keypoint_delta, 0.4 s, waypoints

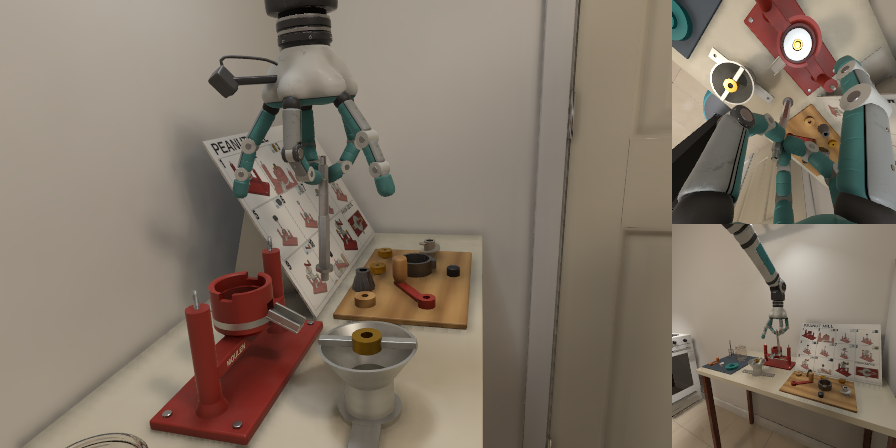R -26 99 547, 3 100 -3, 39 2 92, 6, tips 0 -11 132, 89 -29 145, 4 6 129, -8 11 134, -89 -29 145. Base. Camera 320, -2 27 96, 100 6 0

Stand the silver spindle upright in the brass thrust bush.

R391465474513499494512500482t500504498i500499500m499500500r505492493l500500500
